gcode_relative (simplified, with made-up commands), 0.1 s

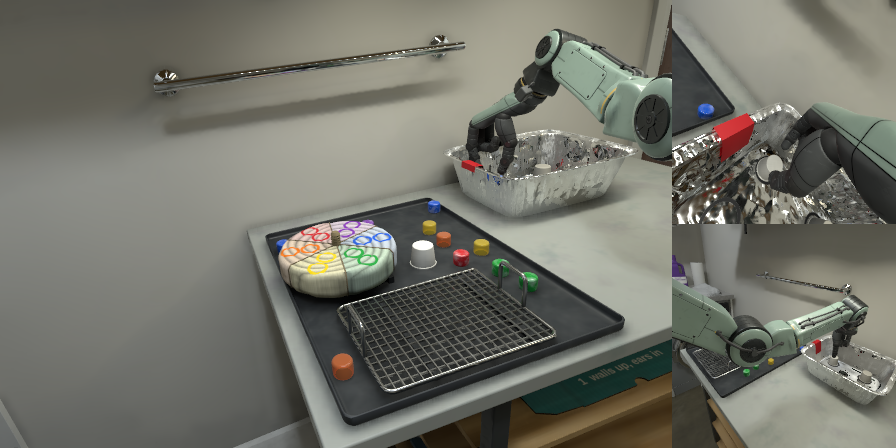R 825 120 71, 0 0 -100, 77 64 0, 25, tips 19 26 148, 20 87 150, 8 52 88, -13 48 78. Camera -122 405 386, 91 7 -41, 3 -99 -10

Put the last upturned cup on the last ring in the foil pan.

G91 G1 X-11.7 Y7.2 Z16.3 A0.0 B0.0 C0.0 S25.8
M100 (thumb) -0.3 -1.0 0.0
M100 (ring) 0.0 0.3 0.9
